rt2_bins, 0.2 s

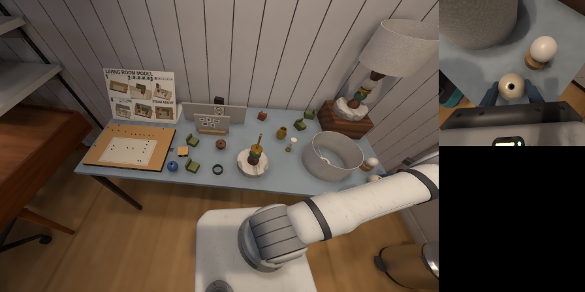R 288 -621 27, 40 29 -87, 59 -81 1, 55. Base. Camera -3 146 752, 60 -3 -80, -6 -100 0

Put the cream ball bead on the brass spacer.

0 126 127 142 128 128 128 150 128 128 128
